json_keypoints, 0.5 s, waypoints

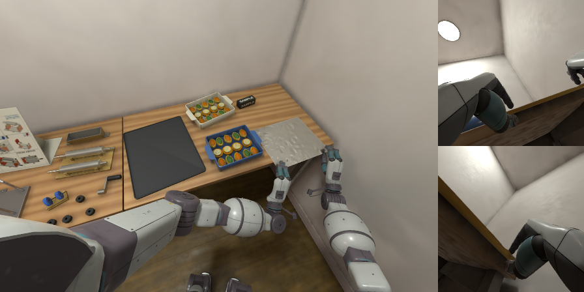R 711 -457 798, 99 1 -13, 13 0 99, 7, tips 22 40 153, 23 80 155, 9 54 93. L 581 -217 797, 99 1 -12, -12 0 -99, 7, tips 22 -39 153, 24 -78 155, 8 -54 93. Base. Head 9 53. Camera 129 11 1519, 59 9 -80, 15 -99 0
{"right": {"points": [591.7, -458.3, 814.0, 708.8, -457.0, 784.5, 712.5, -457.1, 811.5], "thumb": [21.6, 39.6, 153.0], "index": [23.2, 80.1, 154.9], "middle": [8.7, 54.3, 93.1]}, "left": {"points": [462.0, -218.5, 811.3, 579.6, -216.9, 783.8, 582.7, -216.8, 810.4], "thumb": [21.6, -39.0, 153.1], "index": [23.6, -78.4, 154.9], "middle": [8.1, -53.9, 92.8]}, "base": [0.0, 0.0, 0.000], "head": [0.156, 0.931]}

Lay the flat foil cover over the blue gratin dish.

{"right": {"points": [591.9, -458.3, 813.8, 709.4, -457.1, 787.8, 712.1, -457.1, 807.6], "thumb": [21.6, 48.0, 153.5], "index": [24.8, 69.4, 155.3], "middle": [8.7, 54.4, 93.5]}, "left": {"points": [461.9, -218.4, 810.9, 579.9, -216.8, 786.8, 582.2, -216.8, 806.6], "thumb": [21.3, -46.7, 153.1], "index": [24.5, -69.0, 155.0], "middle": [7.9, -54.0, 93.1]}, "base": [0.1, -0.1, 0.000]}
